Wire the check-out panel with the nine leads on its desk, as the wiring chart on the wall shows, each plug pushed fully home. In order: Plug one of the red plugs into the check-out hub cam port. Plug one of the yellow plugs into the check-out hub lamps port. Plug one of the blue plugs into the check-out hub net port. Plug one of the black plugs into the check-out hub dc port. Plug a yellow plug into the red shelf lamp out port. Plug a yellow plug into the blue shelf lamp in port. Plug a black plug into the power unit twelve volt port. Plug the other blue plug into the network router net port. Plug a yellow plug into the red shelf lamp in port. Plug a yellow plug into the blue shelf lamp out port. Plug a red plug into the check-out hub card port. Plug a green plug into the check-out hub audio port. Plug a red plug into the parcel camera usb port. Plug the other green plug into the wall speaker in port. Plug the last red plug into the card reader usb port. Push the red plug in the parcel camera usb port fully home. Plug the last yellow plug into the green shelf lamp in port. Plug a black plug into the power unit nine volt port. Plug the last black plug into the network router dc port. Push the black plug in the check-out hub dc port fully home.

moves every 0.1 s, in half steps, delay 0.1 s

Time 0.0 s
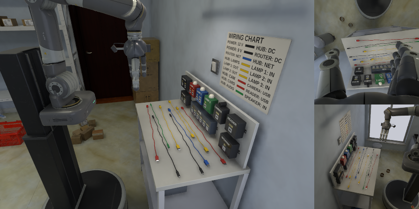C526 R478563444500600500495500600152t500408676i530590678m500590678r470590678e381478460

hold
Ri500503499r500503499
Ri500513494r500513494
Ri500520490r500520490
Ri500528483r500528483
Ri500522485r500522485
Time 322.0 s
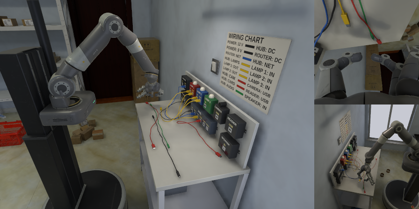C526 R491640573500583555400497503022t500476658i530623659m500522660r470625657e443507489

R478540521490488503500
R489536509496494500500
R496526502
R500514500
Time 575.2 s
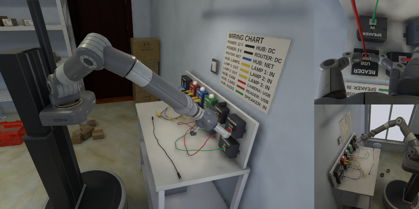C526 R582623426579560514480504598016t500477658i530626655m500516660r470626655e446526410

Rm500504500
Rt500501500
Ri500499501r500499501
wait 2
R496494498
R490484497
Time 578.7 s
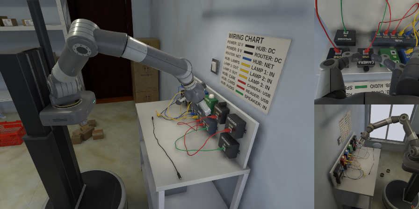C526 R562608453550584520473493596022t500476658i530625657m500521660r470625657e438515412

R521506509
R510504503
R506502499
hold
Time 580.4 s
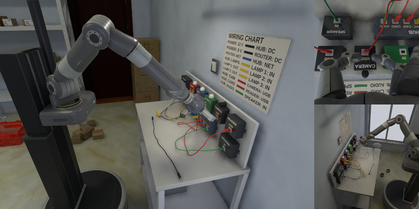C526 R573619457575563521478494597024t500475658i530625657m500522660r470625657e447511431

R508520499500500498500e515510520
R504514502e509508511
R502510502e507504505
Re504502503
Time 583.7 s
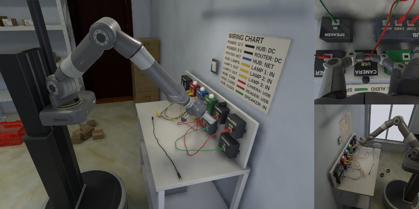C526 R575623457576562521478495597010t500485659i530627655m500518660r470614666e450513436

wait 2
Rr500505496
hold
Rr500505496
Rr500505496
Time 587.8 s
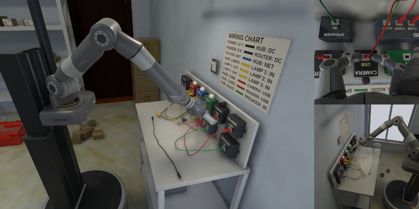C526 R576623457576562521478495597022t500477658i530626656m500522660r470623658e451514436

R490486497
R486480498498500504500
R484478500497498510500
R486482500498496514500
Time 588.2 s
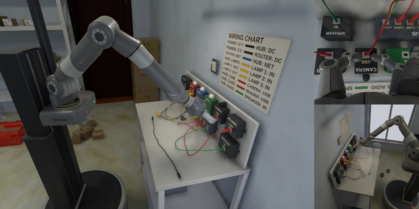C526 R574621456575562520478495597022t500476658i530625657m500522660r470623659e448511435

R489482495498498514500
R493478491498498514500e482536416
R492478499498496514500e486532437
R488478499496494519500
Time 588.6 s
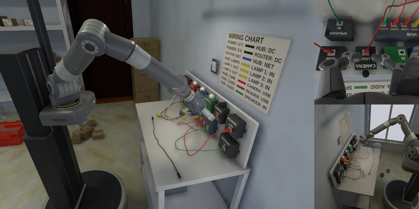C526 R571616455568571520477495597022t500476658i530625657m500521660r470623659e443516417

R487474495497494523500
R488476497497496523500
R490484499498496518500
R494490501497498512500
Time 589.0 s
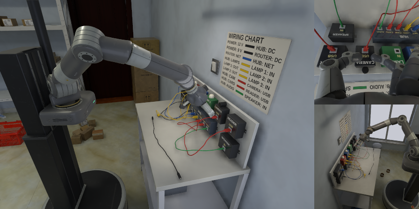C526 R568611455556580520474494596022t500476658i530625657m500521660r470623659e442521410

R496494498499498508500
R498496500
R498498500500500504500
hold
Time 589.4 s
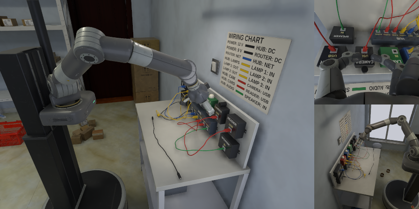C526 R567610455550584521473493596022t500476658i530625657m500521660r470623659e443521410

hold
hold
hold
R504504502500502496500t500499500m500501500
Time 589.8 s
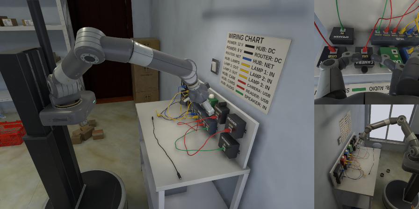C526 R567610455549585521473493596022t500476658i530625657m500521660r470623659e443522411

R506508501501502490500
R508516503502502484500
R512522503503504477500
R515524504505506473500
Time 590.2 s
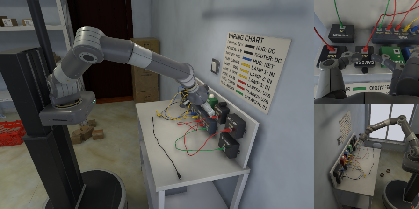C526 R569612455557580520474494596023t500476658i530625657m500522660r470623659e443521411

R515526506507506473500
R511524509505504477500
R507518507504502483500
R505510505502502486500
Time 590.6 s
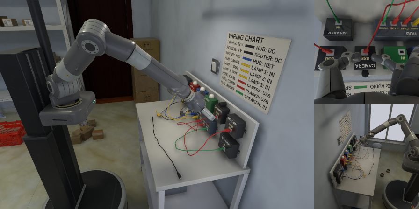C526 R572618457571568521477494597023t500476658i530625657m500522660r470623659e444515419

R508508499503504488500
R512510499501502490500
R510518497
R506520497
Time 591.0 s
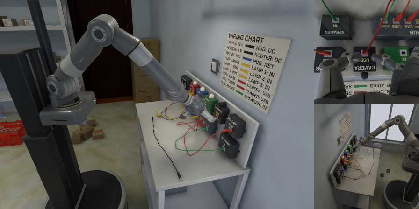C526 R574620457576562521477494597023t500476658i530625657m500522660r470623659e448510438

R504516502
R502510504
R502506500500502500500
hold
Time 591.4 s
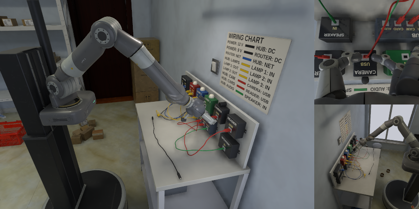C526 R575623457576562521478495597023t500476658i530625657m500522660r470623659e451512439

hold
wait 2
Rt500505500m500495500r500502498
hold
Rt500505500m500495500
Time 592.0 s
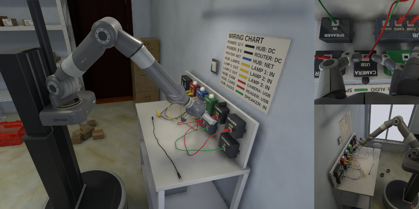C526 R575623457576562521478495597022t500476658i530625657m500522660r470623659e451512440

Rt500504500m500495500
Rt500503500m500495500
Rt500503500m500495500
Rt500504500m500495500
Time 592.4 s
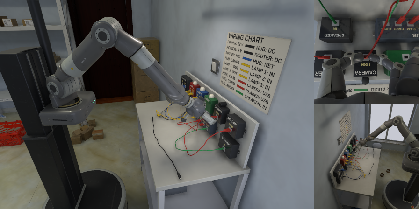C526 R575623457576562521478495597010t500482658i530625657m500515660r470622660e451512440

Rt500502498i500499501m500495497
Rt500507494i500496504m500486491r500499500
Rt500512491i500492507m500478485r500496504
Rt500515491i500491507m500476484r500493506
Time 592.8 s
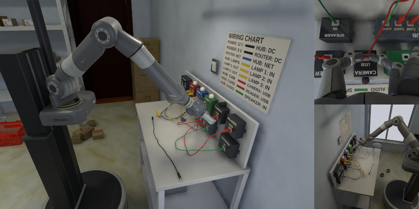C526 R575623457576562520478495597009t500482658i530624658m500514661r470621660e451512440

Rt500516491i500492507m500475484r500493505
Rt500516490i500492506r500493505
Ri500492505r500493505
Ri500492505r500493505
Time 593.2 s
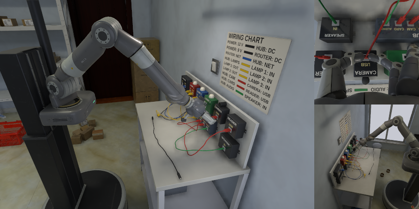C526 R575623457576562520478495597009t500482659i530614666m500514661r470612667e451512440

Ri500510492r500510493
Rr500507494
Ri500513490r500505496
Ri500510492r500505496
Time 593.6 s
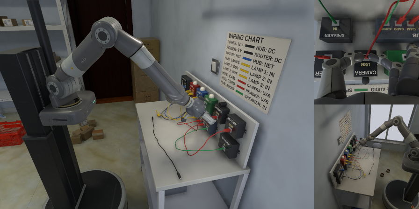C526 R575623457576562520478495597009t500482659i530617664m500514661r470614666e451512440

Rr500505496
hold
Rr500505496
hold
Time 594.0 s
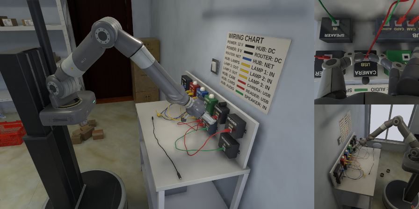C526 R575623457576562520478495597009t500482659i530626656m500514661r470614666e451512440

hold
hold
Rr500505496
hold
Rr500505496
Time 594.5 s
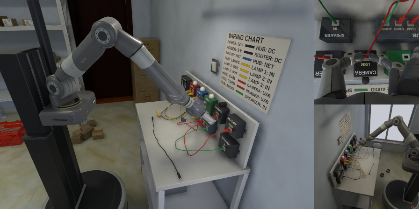C526 R575623457576562520478495597009t500482659i530626656m500514661r470617664e451512440

Rr500505496
Rr500505496
Rr500505495
hold
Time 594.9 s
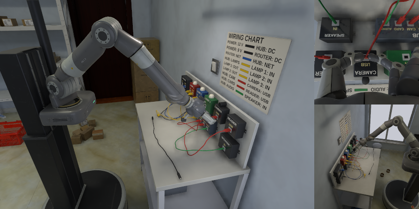C526 R575623457576562520478495597009t500482659i530626656m500514661r470624658e451512440

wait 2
R502498504
R507496505
R511496507
R513496508
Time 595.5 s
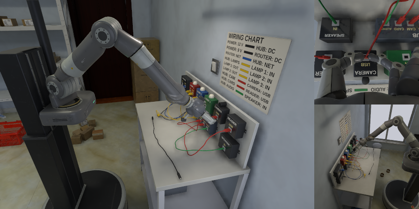C526 R575623457576562520478495598009t500482659i530626656m500514661r470623659e451512440

R515496508
R517496510
R520496512
R522496513
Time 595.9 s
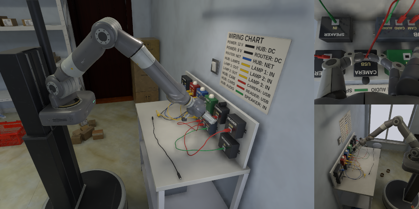C526 R576623457576562520479495598009t500482659i530626656m500514660r470623659e451513440

Rr500505495
R518496512
R511498509
R505500505r500505495
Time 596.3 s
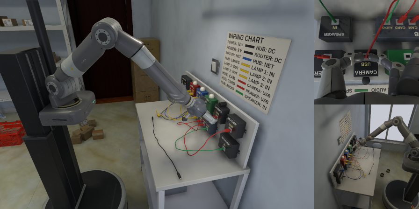C526 R576623457576562520479495598009t500481658i530626656m500514660r470624658e452513440

R498500502
R494502501
R494502501
hold
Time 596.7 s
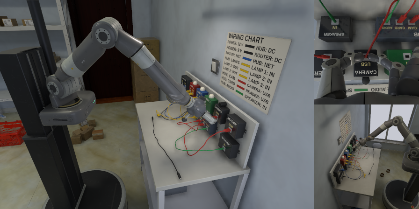C526 R576623457576561520478495597009t500481659i530626656m500513661r470625657e451513440

hold
R498502500t500509495m500487493r500502498
R500502500t500500499m500499500r500501500
Rt500498500m500501500
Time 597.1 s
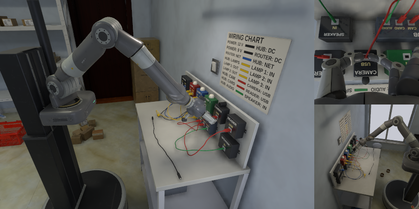C526 R576623457576561521478495597009t500481659i530626656m500513661r470625657e451513440

R498498500t500497500m500503500
R494490499t500496500m500505500r500499501
R490482499t500494500m500508500
R488480497499498506500t500497500i500499501r500500501
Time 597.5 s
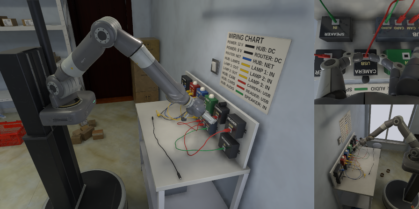C526 R575622457576562520478495597015t500478658i530626656m500517661r470625656e450512440

R488480497497496510500m500504499
R490490497497498512500
R488500503497498512500
R494488499499498508500e480554388
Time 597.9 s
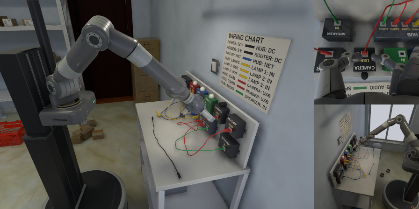C526 R572619457571568520477495597023t500476658i530625657m500522660r470624658e446512428

R497476492499498506500e481550408
R497478490499498508500
R496486498499498510500
R492486501498496514500
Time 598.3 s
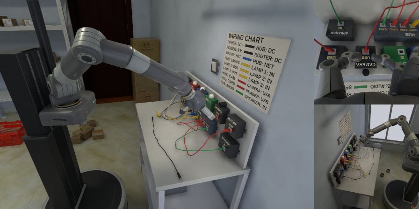C526 R571615455566572520476495597023t500476658i530625657m500522660r470624658e442522410

R488478497496494521500
R487476495497496523500
R490482499498496518500
R492488503497496512500
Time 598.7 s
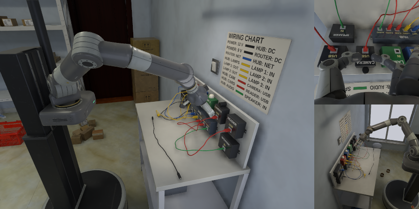C526 R568611455555581520474494596023t500476658i530625657m500522660r470624658e442525406

R494492501499498508500
R498494498499500506500
hold
R500500500
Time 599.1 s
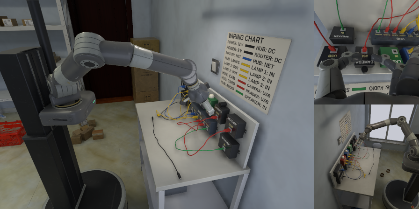C526 R567610455550584520473493596023t500476658i530625657m500522660r470624658e443525407

hold
hold
R494500501504498498500
R486500502509498495500
R478500501517498492500
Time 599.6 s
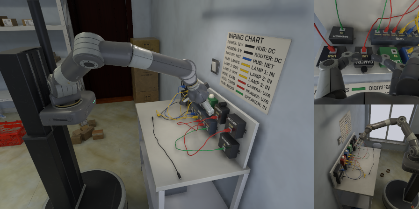C526 R566610455550584522472492596023t500476658i530625657m500522660r470624658e443525406

R470500504523496487500
R464502502526494485500
R459500507528496482500
R455500524525506487500
